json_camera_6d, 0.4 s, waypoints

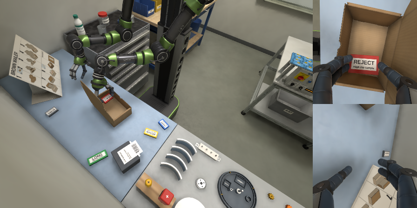R -549 -190 1004, -29 92 28, -23 21 -95, 58, tips 0 -38 146, 12 38 147, -12 37 147. L -319 -43 914, 12 68 73, -62 62 -48, 58, tips 0 37 145, 12 -35 146, -12 -41 147. Base. Camera 1711, 7 -57 -82
{"right": {"position": [-0.549, -0.190, 1.004], "rotation": [0.930, 0.334, -0.150, -0.230, 0.213, -0.950], "gripper": 0.058, "thumb": [0.000, -0.038, 0.146], "index": [0.012, 0.038, 0.147], "middle": [-0.012, 0.037, 0.147]}, "left": {"position": [-0.319, -0.043, 0.914], "rotation": [0.775, 0.396, -0.493, -0.622, 0.619, -0.480], "gripper": 0.058, "thumb": [0.000, 0.037, 0.145], "index": [0.012, -0.035, 0.146], "middle": [-0.012, -0.041, 0.147]}, "base": [0.000, 0.000, 0.000]}

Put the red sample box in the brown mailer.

{"right": {"position": [-0.549, -0.190, 1.003], "rotation": [0.930, 0.335, -0.149, -0.229, 0.214, -0.950], "gripper": 0.059, "thumb": [0.000, -0.037, 0.146], "index": [0.012, 0.037, 0.147], "middle": [-0.012, 0.037, 0.147]}, "left": {"position": [-0.328, -0.030, 0.937], "rotation": [0.709, 0.446, -0.546, -0.696, 0.564, -0.444], "gripper": 0.043, "thumb": [0.000, 0.020, 0.142], "index": [0.012, -0.024, 0.144], "middle": [-0.012, -0.021, 0.144]}, "base": [0.000, 0.000, 0.000]}
